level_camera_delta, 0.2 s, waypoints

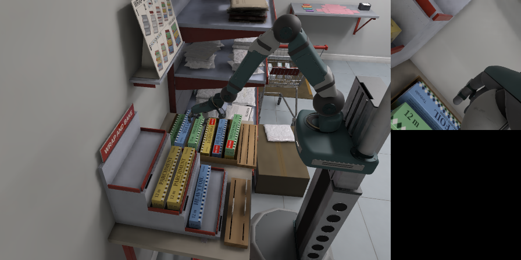R 3 797 1068, -14 98 17, -97 -17 16, 34, tips 15 13 124, 15 80 126, 6 43 74. Base. Camera 1845, 0 62 78, 100 1 0

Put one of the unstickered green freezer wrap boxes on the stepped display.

R502510560504503489499t499500500i500499500m500500500 B500500500
